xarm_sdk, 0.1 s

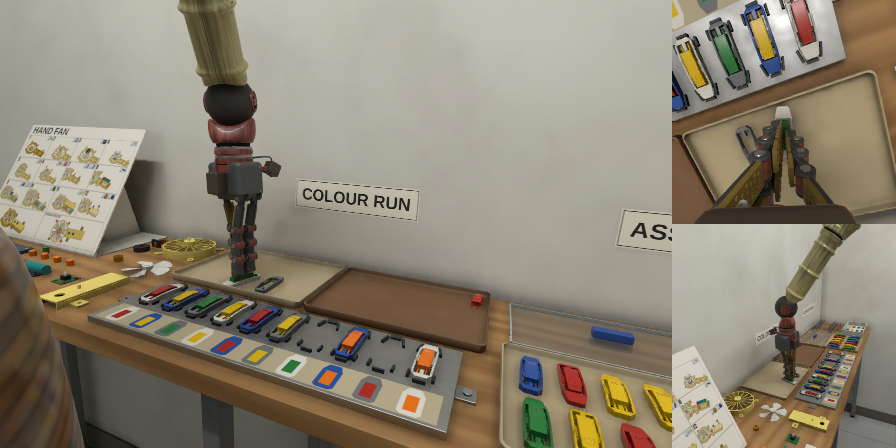R 614 149 40, -2 -7 -100, 29 95 -8, 3. Base. Camera 85 -257 267, 90 38 -22, 40 -92 4
arm.set_servo_cartesian([614.4, 149.2, 40.0, -175.6, 0.0, 162.8])
arm.set_gripper_position(20)
base.move(0.0, 0.0, 0.0)

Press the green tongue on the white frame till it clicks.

arm.set_servo_cartesian([612.6, 147.7, 34.3, -175.7, 0.1, 162.9])
arm.set_gripper_position(42)
